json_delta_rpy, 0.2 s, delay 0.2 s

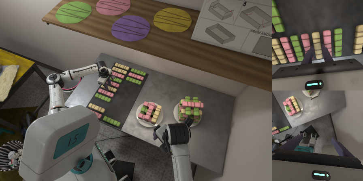R 384 -179 412, 0 0 -100, 0 -100 0, 128. L 428 487 41, 0 0 -100, -88 -48 0, 36. Base. Camera 212 -228 1175, 28 42 -86, 80 -60 -3

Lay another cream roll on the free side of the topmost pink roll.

{"left": {"position": {"x": 0.1, "y": 0.2, "z": -4.6}, "grip": 0.25}}
